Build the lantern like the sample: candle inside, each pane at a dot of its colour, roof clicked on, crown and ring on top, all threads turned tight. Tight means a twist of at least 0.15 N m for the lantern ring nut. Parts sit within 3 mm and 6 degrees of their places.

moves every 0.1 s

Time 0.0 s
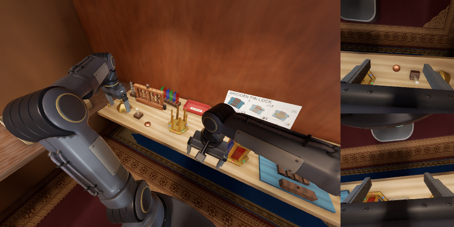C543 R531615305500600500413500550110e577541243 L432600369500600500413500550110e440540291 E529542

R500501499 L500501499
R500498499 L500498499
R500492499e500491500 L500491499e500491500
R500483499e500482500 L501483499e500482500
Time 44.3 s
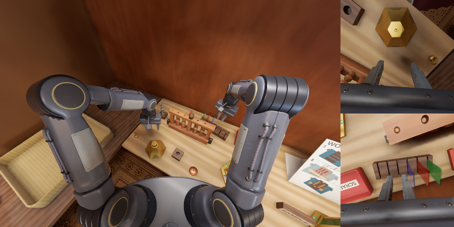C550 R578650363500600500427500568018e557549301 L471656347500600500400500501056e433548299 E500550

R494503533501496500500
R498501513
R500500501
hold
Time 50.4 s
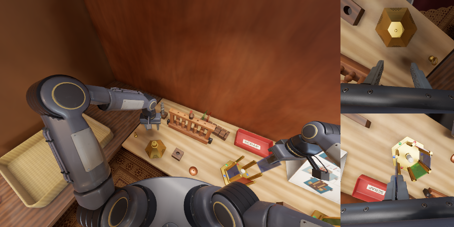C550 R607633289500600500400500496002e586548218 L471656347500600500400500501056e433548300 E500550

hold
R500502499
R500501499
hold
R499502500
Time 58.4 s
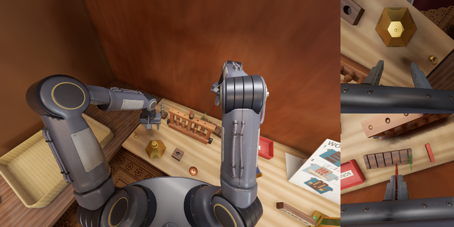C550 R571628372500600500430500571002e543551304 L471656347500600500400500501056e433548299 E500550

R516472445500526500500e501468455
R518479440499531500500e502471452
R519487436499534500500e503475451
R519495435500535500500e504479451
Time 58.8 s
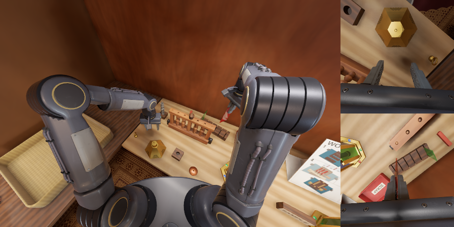C550 R578620347500600501468499595002e543538283 L471656347500600500400500501056e433548300 E500550

R519502435500535500500e503484453
R519505434499536500500e500488455
R519507434499535500500e491492462
R519507436499534500500e479497473
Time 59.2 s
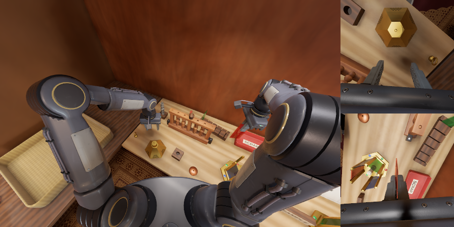C550 R586622320500600501519499598002e543533265 L471656347500600500400500501056e433548300 E500550

R516506444499530500500e474500485
R513504455499525499500e476502494
R508502474500514499500e485501499
R503501489
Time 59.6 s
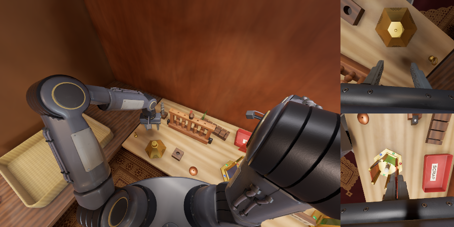C550 R590623304500600501546500589002e535533260 L471656347500600500400500501056e433548300 E500550

R501501498500501500500
hold
hold
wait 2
R499501500
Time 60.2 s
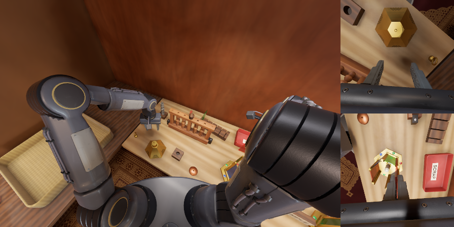C550 R591624304500600500547500588002e534533261 L471656347500600500400500501056e433548300 E500550

hold
hold
hold
R509504494
R518507490
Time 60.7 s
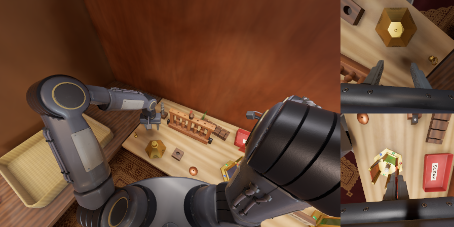C550 R592624304500600500547500588002e535533261 L471656347500600500400500501056e433548300 E500550

R522510488
R521512488
R515514491
R508515495
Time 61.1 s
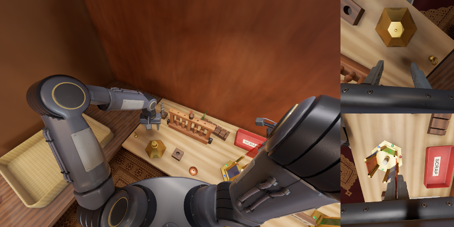C550 R599628300499600500547500588002e543532262 L471656347500600500400500501056e433548300 E500550

R503515498e512500499
R500512499e510500498
R500507499
hold
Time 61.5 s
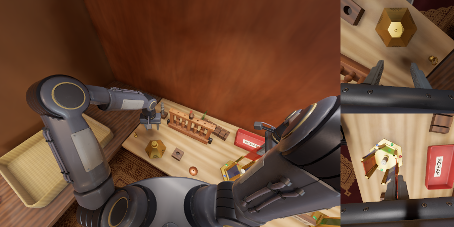C550 R601633299500600500547500588002e547532261 L471656347500600500400500501056e433548300 E500550

hold
hold
R499512500
R500524500
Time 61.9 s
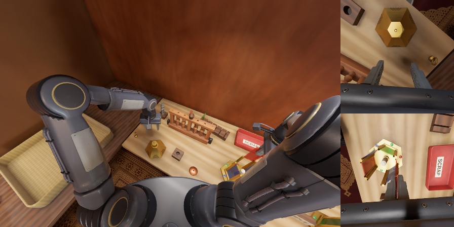C550 R601637299500600500547500588002e549532262 L471656347500600500400500501056e433548300 E500550

R500534499500499500500
R500538499
R500536500e530506509
R500533500e517507523
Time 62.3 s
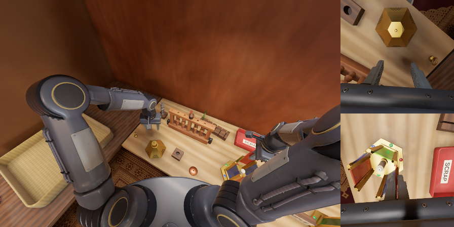C550 R601652299500600500546500589002e562534264 L471656347500600500400500501056e433548300 E500550

R500531500e506508534
R500531500e506510536
R500528500e510511529
R500521499
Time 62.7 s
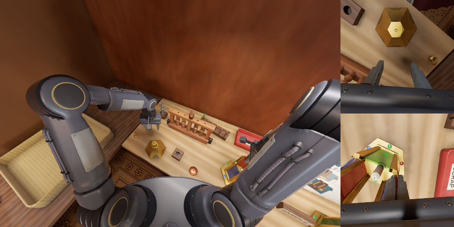C550 R601664299500600500546500589002e566538278 L471656347500600500400500501056e433548300 E500550

R500512499500500500516
R500505499
hold
hold
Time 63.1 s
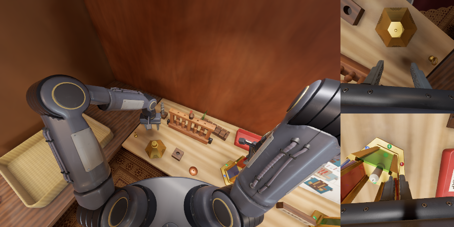C550 R601666299500600500546500589016e567539280 L471656347500600500400500501056e433548300 E500550

hold
R499501499
hold
hold
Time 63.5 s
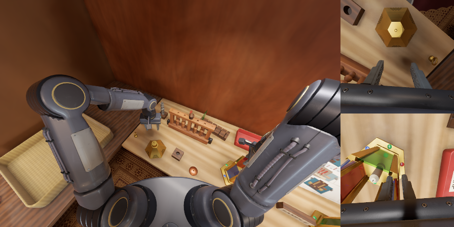C550 R601666299500600500546500589018e567539280 L471656347500600500400500501056e433548300 E500550

hold
hold
hold
R500498500 L500501497
R500486500 L501502485
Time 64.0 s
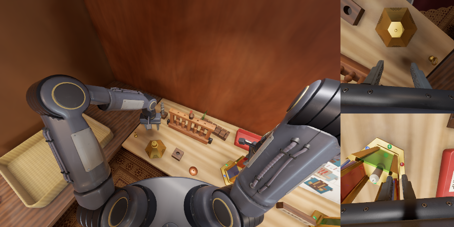C550 R601666299500600500546500589018e567539280 L471656346500600500400500501056e433548299 E500550

R500472500 L502503472
R498465502500498500500e490486461 L502503467
R496464505500497500500e489489464 L502503470
R495465510500495500500e479492479 L502503472
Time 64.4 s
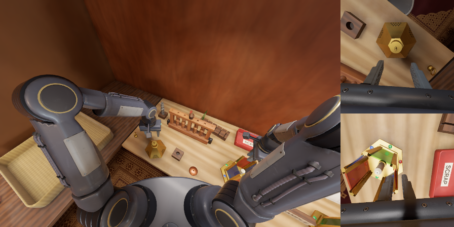C550 R600652301500600500544500590018e562534266 L472657335500600500400500501056e433544294 E500550

R487476526500487500500 L501502482
R478489545500477500500
R474500556500472500500 L500501499
R473504558500472500500
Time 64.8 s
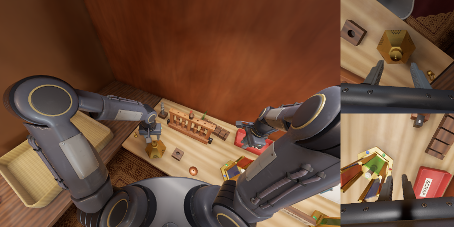C550 R593645317500600500517500599018e557534271 L472657330500600500400500501056e433543292 E500550

R471506559500471500500 L500501499
R471506558500471500500
R472506558501470500500
R472506558501470500500
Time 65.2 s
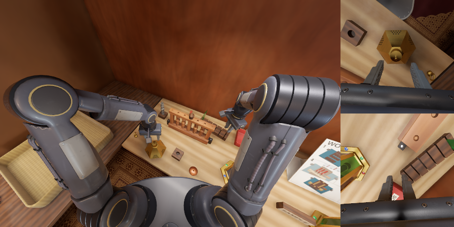C550 R582647339500600499480501598018e552540288 L472657330500600500400500501056e433543292 E500550

R472506557501471501500
R472506557501472501500e489524537
R473506558501472500500
R473505556501475500500
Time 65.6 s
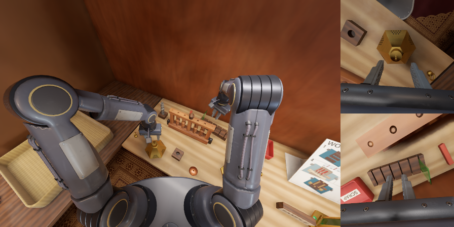C550 R569650367500600500437500578018e548550304 L472657330500600500400500501056e433543292 E500550

R477505549500482500500
R482504539500490500500
R489503523501495500500
R496501508
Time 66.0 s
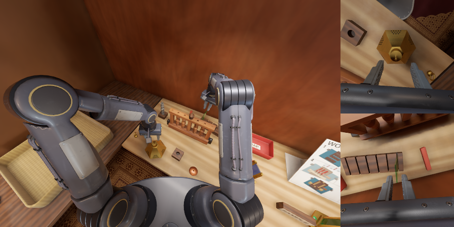C550 R561651384500600499423501564018e546561314 L472657330500600500400500501056e433543292 E500550

hold
hold
hold
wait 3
R501500498
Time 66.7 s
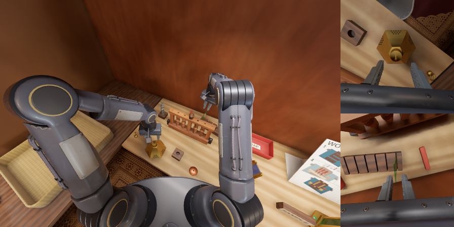C550 R561651385500600500423500564018e546561315 L472657330500600500400500501056e433543292 E500550

hold
R500500499
hold
L500502499
L502506498
L503511498
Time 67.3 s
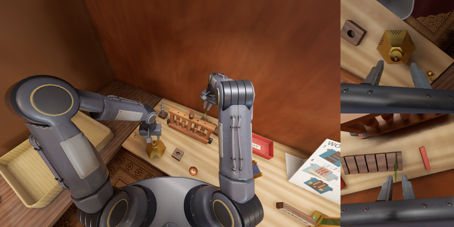C550 R561651384500600500423500564018e546561314 L473658330500600500400500501056e433543293 E500550

L502514498
L501517498
L500520499
L500522499
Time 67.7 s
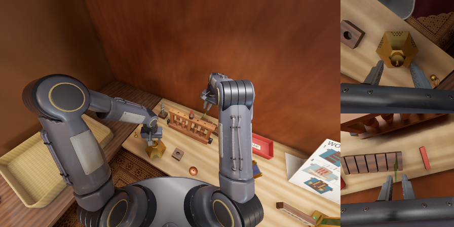C550 R561651384500600500423500564018e546561314 L473665330500600500400500501056e436546297 E500550

L500524499
L500521499500501500500
L500516499
L500509499
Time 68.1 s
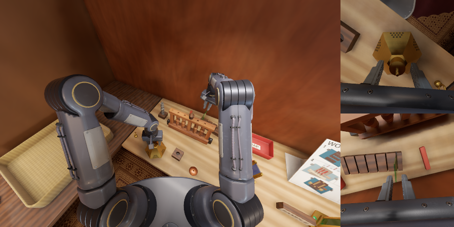C550 R561651384500600500423500564018e546561314 L473674329500600499400500502056e440550303 E500550

L500504499
hold
hold
L500501499500500500460
L500500499500500500460
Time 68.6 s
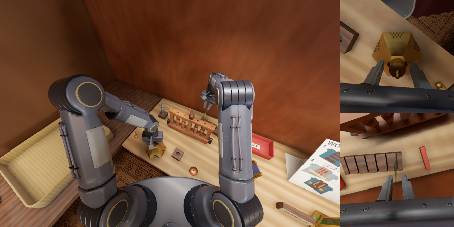C550 R561651384500600500423500564018e546561314 L473675330500600499400500502055e441550304 E500550

L500500499500500500460
L500500499501500500460
L500501499501500500466
hold
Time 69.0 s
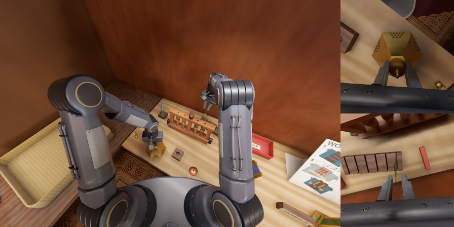C550 R561651384500600500423500564018e546561314 L473674330500600500400500502031e441550304 E500550

L500501499500500500500
hold
hold
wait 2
R501514499 L500489499
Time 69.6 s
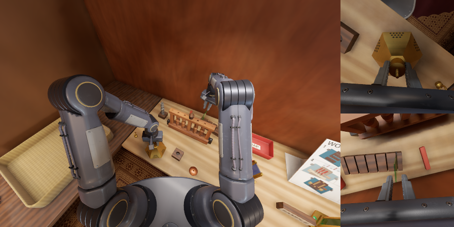C550 R561652385500600500423500564018e546561314 L473674329500600499400500502031e441550304 E500550

R502528499500501500500 L500474499500499500500
R502535498 L499459502500497500500
R501536498 L497448505500494500500
R500529499 L495443510501489500500
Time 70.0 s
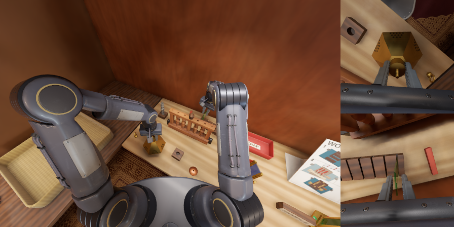C550 R562666384500600500424500565018e546566319 L472655331500600500400500495031e434543293 E500550

R499519499501500500482 L493444514500484500500
R500509499 L491446517500480500500
R500503499 L490450519500478500500
L491457517501480500500
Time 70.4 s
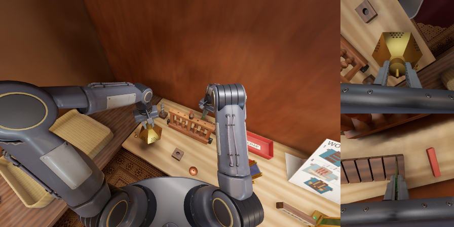C550 R562669384500600500424500565003e546568320 L469633339500600499406500466031e430539282 E500550

L492467514501484500500
L495481508500491500500
L499494502500497500500
hold
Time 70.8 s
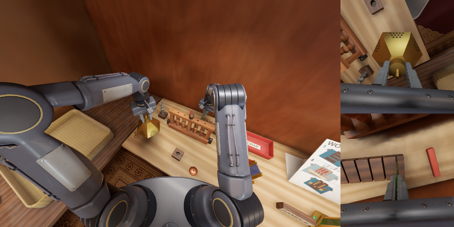C550 R562669384500600500424500565002e546568320 L467626342500600499410500456031e429538280 E500550

hold
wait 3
L500501498
hold
hold
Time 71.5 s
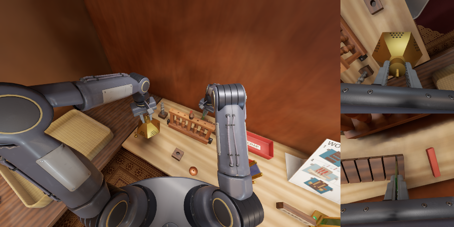C550 R562669384500600500424500565002e546568320 L467626342500600500410500456031e429538280 E500550

hold
R500484499
R500466498
R501450493
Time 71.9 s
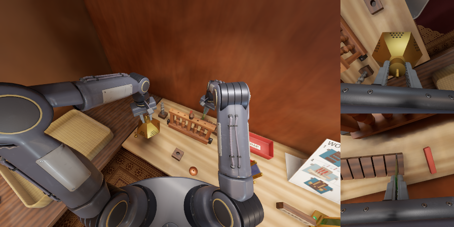C550 R562663384500600501424500565002e546565318 L467626342500600500410500456031e429538280 E500550

R504442485
R508442472499501500500
R510446462499502500500e504462459
R512448456500503500500e506463453 Le497502502
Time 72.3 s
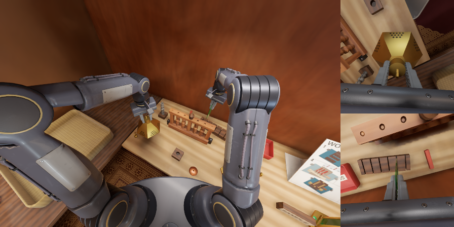C550 R565636372500600501425500566002e548550303 L467626342500600500410500456031e429538280 E500550

R512451453500503500500
R514460448499504500500 L500500499
R516471443499505500500
R517484437499505500500
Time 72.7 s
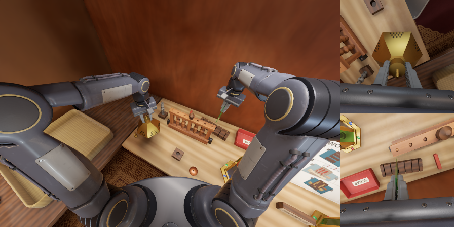C550 R571620350500600501429499571002e555537280 L467626342500600500410500456031e429539280 E500550

R518496434499505500500
R518502432499505500500
R518505433499505500500
R518506433499506500500e571527428
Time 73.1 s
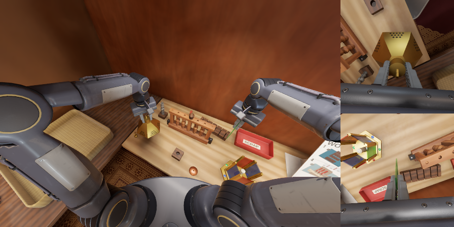C550 R578621322499600500435500576002e575536251 L467626342500600500410500456031e429539281 E500550

R518505432500506500500e565539427
R519503433500505499500e547544428
R518504434499505499500e530546431
R518504433499506499500e516548430
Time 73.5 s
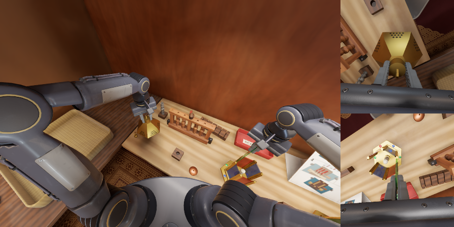C550 R586622294500600501441499581002e597554220 L467626342500600500410500456031e428538281 E500550

R518504435499506500500e502547432
R516504441499505500500e492543440
R512503453499504500500e487535454
R507502472
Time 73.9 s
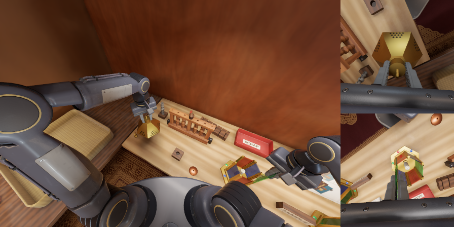C550 R591623272499600501446499584002e595573196 L467626342500600500410500456031e428539281 E500550

R503501489
hold
hold
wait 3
R499501500
